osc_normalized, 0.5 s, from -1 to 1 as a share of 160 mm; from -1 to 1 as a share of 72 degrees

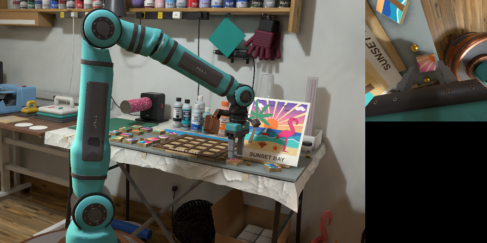R 567 -164 59, 0 0 -100, -96 -30 0, 58. Camera -438 -1140 440, 59 78 -19, 80 -60 5

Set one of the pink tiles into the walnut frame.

[-0.009, -0.003, -0.091, 0.000, 0.001, -0.028, -0.06]
